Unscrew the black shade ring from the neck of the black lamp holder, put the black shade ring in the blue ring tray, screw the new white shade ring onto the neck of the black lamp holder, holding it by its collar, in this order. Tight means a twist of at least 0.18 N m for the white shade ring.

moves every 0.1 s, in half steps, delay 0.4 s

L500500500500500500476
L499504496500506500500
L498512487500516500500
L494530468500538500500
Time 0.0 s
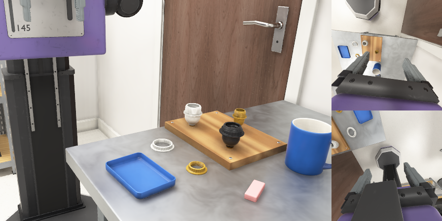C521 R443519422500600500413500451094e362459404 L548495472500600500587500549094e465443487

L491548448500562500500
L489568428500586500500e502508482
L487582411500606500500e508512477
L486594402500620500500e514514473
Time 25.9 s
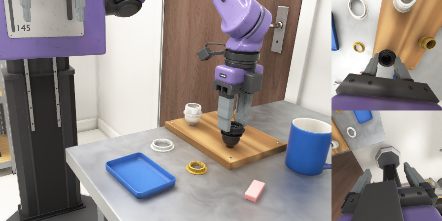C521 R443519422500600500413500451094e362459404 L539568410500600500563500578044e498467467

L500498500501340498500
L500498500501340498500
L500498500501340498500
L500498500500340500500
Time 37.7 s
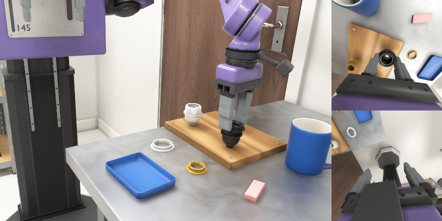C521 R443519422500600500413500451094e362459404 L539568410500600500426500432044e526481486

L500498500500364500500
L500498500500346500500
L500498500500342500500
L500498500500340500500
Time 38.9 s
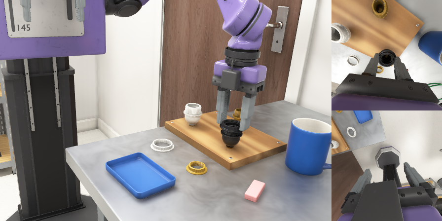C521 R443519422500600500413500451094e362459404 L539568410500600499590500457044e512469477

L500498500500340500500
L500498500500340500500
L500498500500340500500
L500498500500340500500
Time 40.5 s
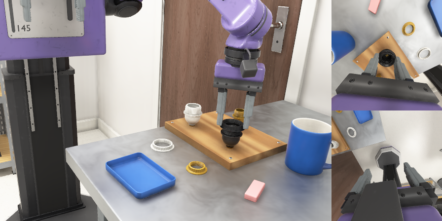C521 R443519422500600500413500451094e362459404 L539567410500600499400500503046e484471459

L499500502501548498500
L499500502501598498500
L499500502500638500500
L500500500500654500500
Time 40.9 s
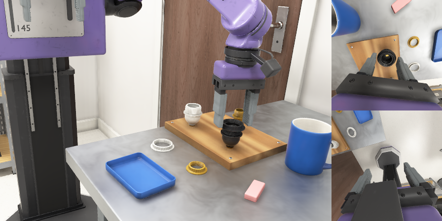C521 R443519422500600500413500451094e362459404 L539567410500600500403500476057e483471458

L500500500500658500500
L500500500500660500500
L500498500500660500500
L500500500500662500500
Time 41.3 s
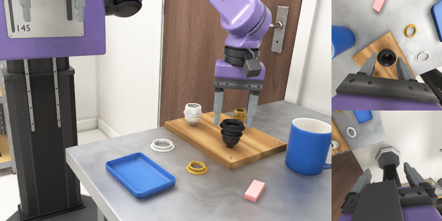C521 R443519422500600500413500451094e361459404 L539567410500600500407500536057e487469460

L500500500500662500500
L500500500500660500500
L500498500500660500500
L500498500500660500500
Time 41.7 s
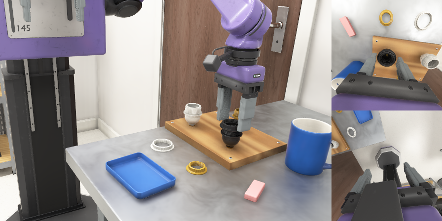C521 R443519422500600500413500451094e361459404 L539567410500600500469500595057e493467464

L500498500500660500500
L500500500500660500500
L500500500500660500500
L500500500500660500500
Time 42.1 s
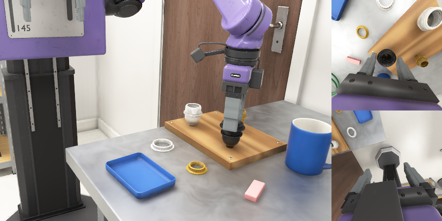C521 R443519422500600500413500451094e361459404 L539567410500600500555500584057e500467469

L500500500500660500500
L500500500500660500500
L500500500498660499500
L500500500498660499500
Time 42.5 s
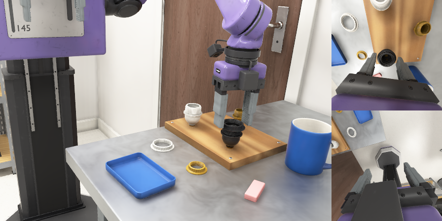C521 R443519422500600500413500451094e361459404 L539567410500600500600500510057e508468474

L500500500498660499500
L500500500500660500500
L500500500500660500500
L500500500500660500500
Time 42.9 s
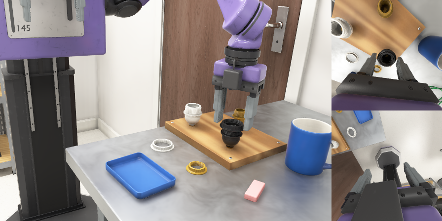C521 R443519422500600500413500451094e361459404 L539567410500600500570500429057e515471479

L500500500498660499500
L500500500498652499500
L500500500500612500500
hold
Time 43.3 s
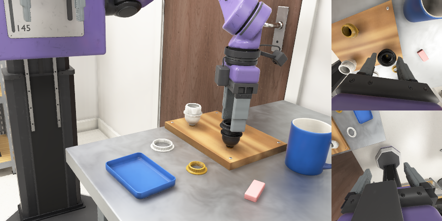C521 R443519422500600500413500451094e361459404 L539567410500600500489500401057e522476484

L500500500500524500500
hold
hold
hold
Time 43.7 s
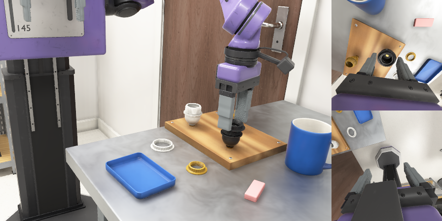C521 R444519422500600500413500451094e361459404 L539567410500600500428500430057e526480486

L500498500500500500473
hold
hold
hold
L500500500500472500500
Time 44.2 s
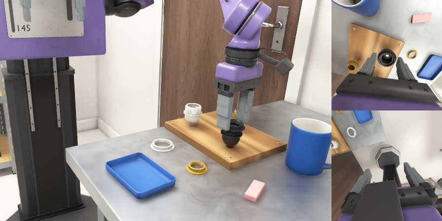C521 R443519422500600500413500451094e362459404 L539567410500600500426500433057e526480487

L500500500500426500500
L500500500500380500500
L500498500500352500500e471468481
L500498500500342500500
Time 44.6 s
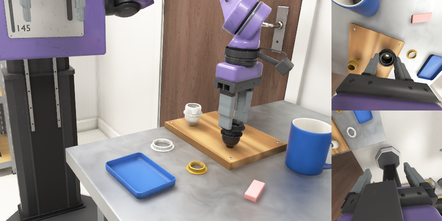C521 R443519422500600500413500451094e362459404 L539567410500600500427500431044e526480486

L500498500500340500500
L500498500500340500500
L500498500500340500500
L500498500500338500500
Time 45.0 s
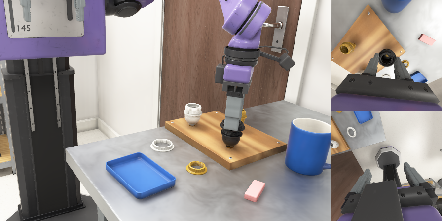C521 R443519422500600500413500451094e362459404 L539567410500600500490500400044e521476484

L500498500500338500500
L500498500500340500500
L500498500502340501500
L500498500502340501500
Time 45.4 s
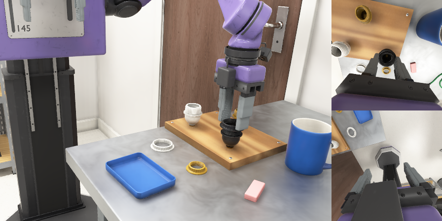C521 R443519422500600500413500451094e362459404 L539567410500600500571500430044e515470479

L500498500502340501500e454490467
L500498500502340501500
L500498500500340500500
L500498500500338500500
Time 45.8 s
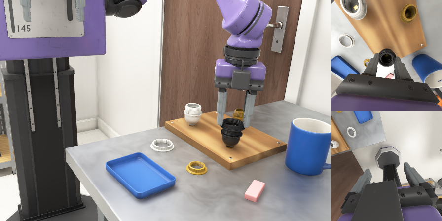C521 R443519422500600500413500451094e362459404 L539567410500600499599500511044e506467473

L500498500500338500500
L500498500500340500500
L500498500500340500500
L500498500500340500500
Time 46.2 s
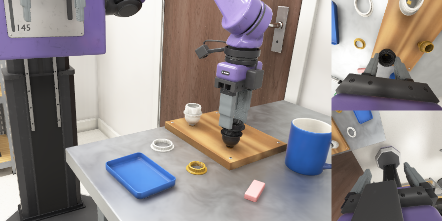C521 R444519422500600500413500451094e362459404 L539567410500600500554500584044e499466468

L500498500500340500500
L500498500501340498500
L500498500501340498500
L500498500501340498500
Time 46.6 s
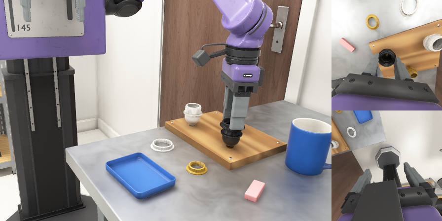C521 R444519422500600500413500451094e362459404 L539567410499600500468500595044e492467464

L500500500500340500500
L500498500500366500500
L500496500500412500500
L500494500
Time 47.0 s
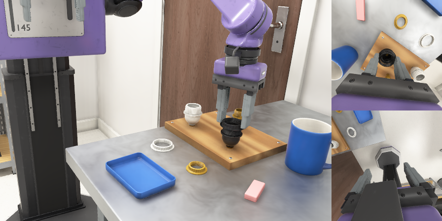C521 R443519422500600500413500451094e362459404 L539566410500600500406500535044e486469460

hold
hold
hold
L500496500
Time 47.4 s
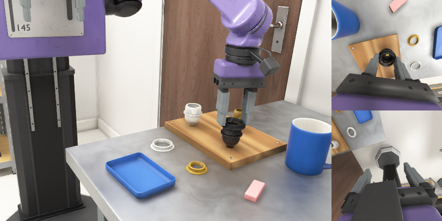C521 R443519422500600500413500451094e362459404 L539566410500600500403500476044e483471458

L500490500
L496480499500502500500
L491472497500506500500
L475468487500518500500
L457472476500532500500
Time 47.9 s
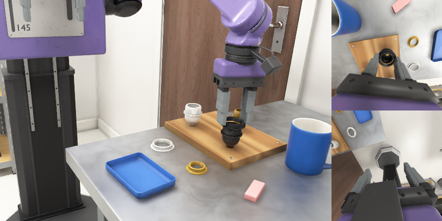C521 R443519422500600500413500451094e362459404 L539566410500600500403500475044e483470458

L431484461500548500500e484482509
L412498450500564500500e490484509
L396510440499574502500e497490508
L389518435499580502500e499498502
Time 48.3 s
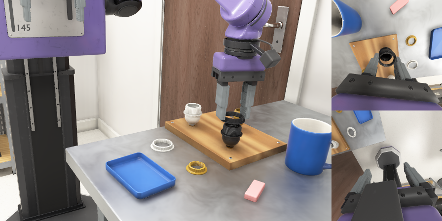C521 R444519422500600500413500451094e362459404 L537561409500600500402500480044e480468459

L385522434499580502500e503506497
L385526434500580500500e507514492
L390532438500570500500e505524485
L400540441500560500500e504534478
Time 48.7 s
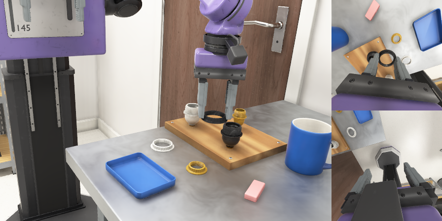C521 R443519422500600500413500451094e362459404 L523561401500600500401500515044e479466460

L415544451499542502500e502538475
L431546461499526502500e498538476
L452538473497514501500e496530482
L468530482
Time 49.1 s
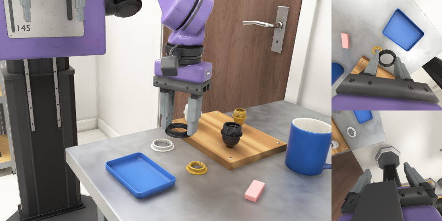C521 R443519422500600500413500451094e362459404 L505566391500600501416500554044e479470458

hold
hold
L498502499
hold
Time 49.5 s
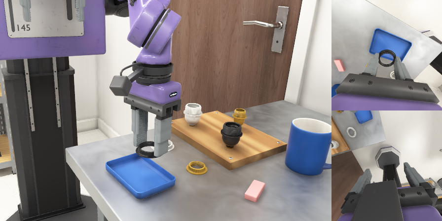C521 R443519422500600500413500451094e362459404 L494572384500600500426500567044e479475455

hold
L496508499
L495518496e506514494
L491532495e512522491
L491540495e513528488
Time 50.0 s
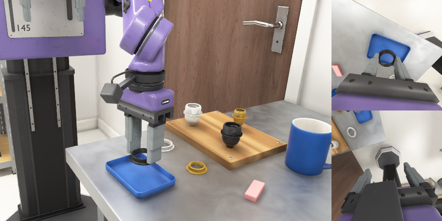C521 R443519422500600500413500451094e362459404 L493574383500600500426500567044e479476454

L493542495e508528488
L497534497
L498524499
L500514500
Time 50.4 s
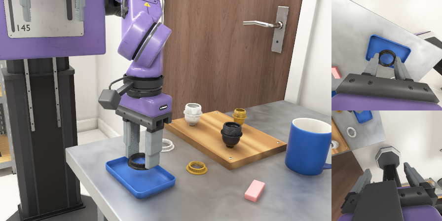C521 R443519422500600500413500451094e362459404 L492578383500600500426500567044e480478453

hold
hold
hold
L500502500
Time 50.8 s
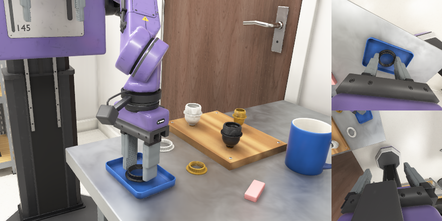C521 R443519422500600500413500451094e362459404 L491583382500600500426500567044e480481452

L500504500
L500508500
L500510500
L500500500
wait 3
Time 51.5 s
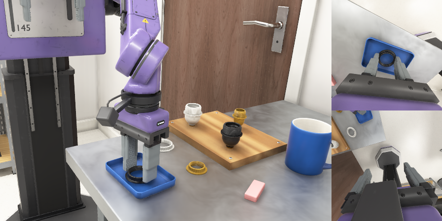C521 R443519422500600500413500451094e362459404 L492583382500600500426500567044e480482452

hold
hold
L500500500500500500510
L500500500500500500508
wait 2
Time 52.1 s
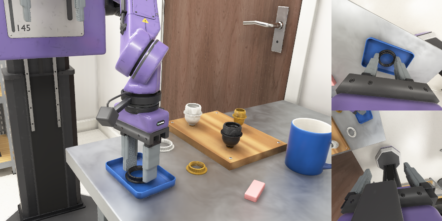C521 R443519422500600500413500451094e362459404 L491583382500600500426500567044e480482452

L500496500
L500492500
L499480502501500498500
L501464504503500499500
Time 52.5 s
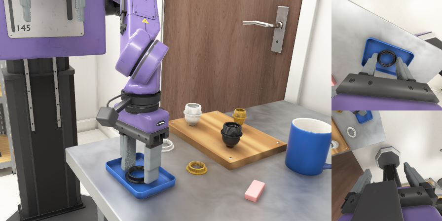C521 R443519422500600500413500451094e362459404 L491583382500600500426500567052e480482452

L504452514506502496500
L511446529510506491500
L518454551516512484516e486456521
L525464573523516478500e486456521
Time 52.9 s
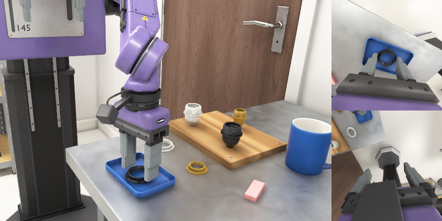C521 R444519422500600500413500451094e362459404 L492581383500600500426500567052e480480452

L531478592529520472500e488458523
L534486601531524466500e484460522
L537494606532526465500e482462521
L537496604530526464500e478466520
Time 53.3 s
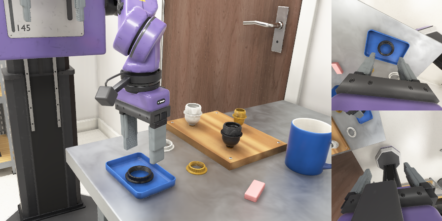C521 R443519422500600500413500451094e362459404 L494573389507600507429501571068e478473455

L534500595527522467500e479474516
L530504578521518471500e485484512
L522508557516514478500e492492506
L513512534e496500501
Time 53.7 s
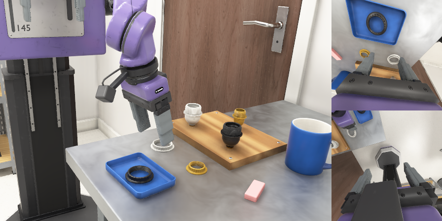C521 R443519422500600500413500451094e362459404 L499571405527594520440500580068e475467459

L506510519e497502497
L501508509503502497500e499504497
hold
hold
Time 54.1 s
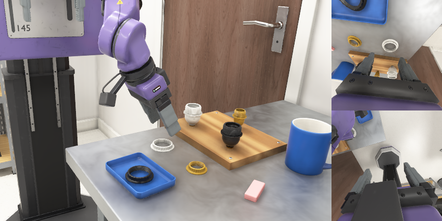C521 R443519422500600500413500451094e362459404 L504572416541587526447500585068e473464460

hold
L500508500500500500492
L500518500
L498534499
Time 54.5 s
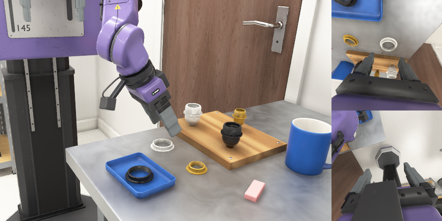C521 R443519422500600500413500451094e362459404 L504573417543586527448500585068e473465460

L498542499
L497544501
L499538502
L499526502
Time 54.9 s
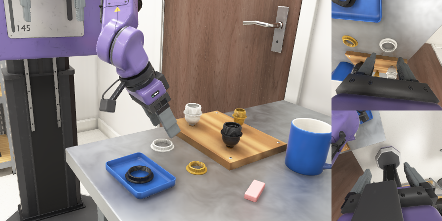C521 R443519422500600500413500451094e362459404 L504575417543586527448500585060e473466459

L500516500
hold
hold
hold
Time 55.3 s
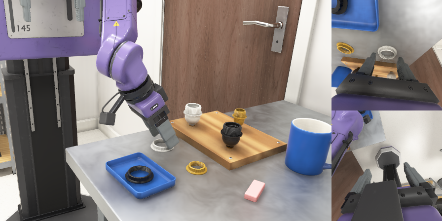C521 R443519422500600500413500451094e362459404 L504582417543586527448500585060e472470456

hold
L500500500500500500470
hold
hold
hold
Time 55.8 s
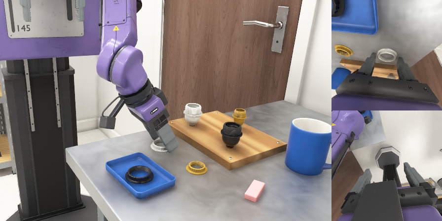C521 R443519422500600500413500451094e362459404 L503583417543586527448500585060e472471456

L500494500
L500486500
L502468501
L502446501e507466524
L506420500500498500500e510452533
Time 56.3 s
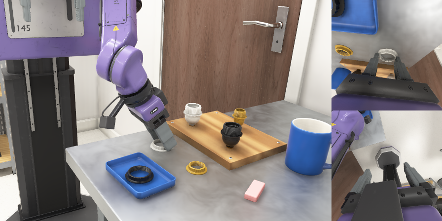C521 R443519422500600500413500451094e362459404 L503583417543586527448500585044e472471456

L513400498e513446543
L531396496500492500500e516452540
L551406493500486500500e525468530
L578430489500476500500e540492512
